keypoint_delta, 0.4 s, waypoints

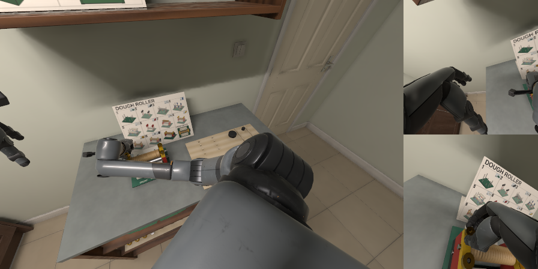R -388 578 397, -13 99 0, -11 -2 99, 15, tips 15 32 123, 25 64 124, 6 64 124, -14 43 56. L -476 281 210, 0 100 0, 80 0 -61, 96, tips 17 13 122, 29 -106 123, 6 -107 125, -18 -107 121. Base. Head -53 47. Camera 711, 0 73 68, 100 0 0

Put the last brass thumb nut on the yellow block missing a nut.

R493502491496501542529501503t503518494i499488496m500490497r500500500 L500500500 B500500500
